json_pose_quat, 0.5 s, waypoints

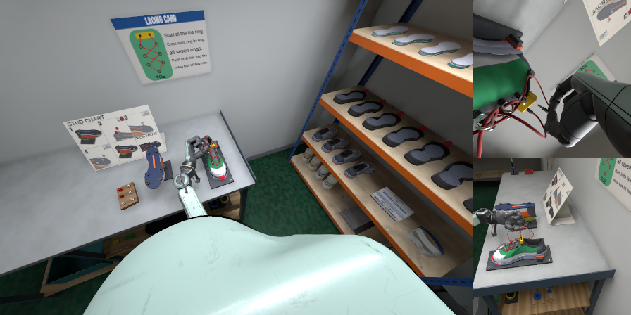R 673 -176 191, 23 -96 16, 97 23 3, 0, tips 24 49 129, 28 63 131, 8 54 78, -13 51 69. Base. Camera 94 -36 822, 51 -28 -81, -48 -88 0
{"arm": {"position": [0.673, -0.176, 0.191], "rotation": [0.602, 0.410, 0.503, -0.465], "gripper": 0.000, "thumb": [0.024, 0.049, 0.129], "index": [0.028, 0.063, 0.131], "middle": [0.008, 0.054, 0.078], "ring": [-0.013, 0.051, 0.069]}, "base": [0.000, 0.000, 0.000]}

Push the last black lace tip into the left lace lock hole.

{"arm": {"position": [0.673, -0.176, 0.187], "rotation": [0.605, 0.408, 0.505, -0.462], "thumb": [0.022, 0.053, 0.127], "index": [0.025, 0.059, 0.129], "middle": [0.008, 0.052, 0.082], "ring": [-0.013, 0.050, 0.073]}}
